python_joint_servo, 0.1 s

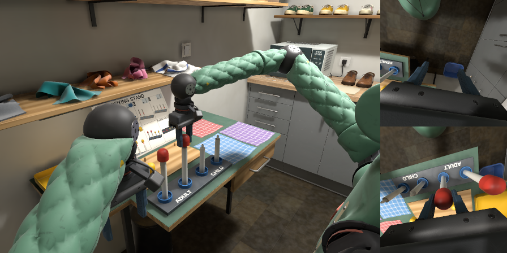R joints 121 26 -104 107 -64 83 -104, 668 27 218, 0 0 -100, 0 100 0, 38. L joints 118 82 -84 133 -64 111 -125, 461 418 263, 0 0 -100, 0 100 0, 71. Torso joints 477. Base. Camera 114 603 645, 61 -67 -42, -74 -67 0
right.servo_j([2.112, 0.462, -1.815, 1.871, -1.110, 1.441, -1.818])
right.gripper.move(0.038)
left.servo_j([2.052, 1.439, -1.466, 2.316, -1.119, 1.939, -2.181])
left.gripper.move(0.071)
torso.move(0.477)
base.move(0.000, 0.000, 0.000)

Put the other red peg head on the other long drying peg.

right.servo_j([2.104, 0.461, -1.818, 1.874, -1.119, 1.435, -1.815])
right.gripper.move(0.000)
